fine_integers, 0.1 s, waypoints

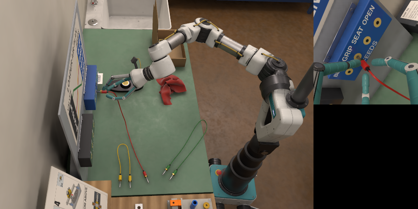R 783 -62 255, 83 10 -55, -54 -6 -84, 26, tips 0 -18 199, 18 10 200, -18 10 200. Camera 591 759 1314, -3 -59 -81, -100 -6 7
78286,-6173,25540,-16977,15096,-8202,2640,0,-1814,19927,1768,1011,19954,-1766,1001,19951

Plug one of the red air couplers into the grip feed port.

78095,-6135,25485,-16856,14991,-8311,2640,0,-1833,19933,1750,1081,19964,-1745,1070,19960
